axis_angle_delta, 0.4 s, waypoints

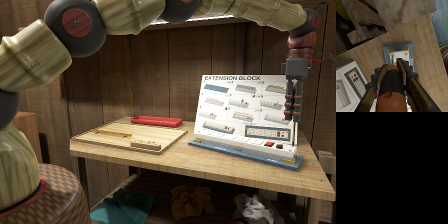R 758 -374 957, 1 0 -100, -100 6 -1, 27. Base. Camera -48 -530 1130, 74 64 -21, 65 -76 -2

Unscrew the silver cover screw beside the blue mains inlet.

position: -0.5 0.0 -0.1; rotation: -0.01 0.01 1.00 52.0; gripper: 0.0
base: 0.0 0.0 0.0
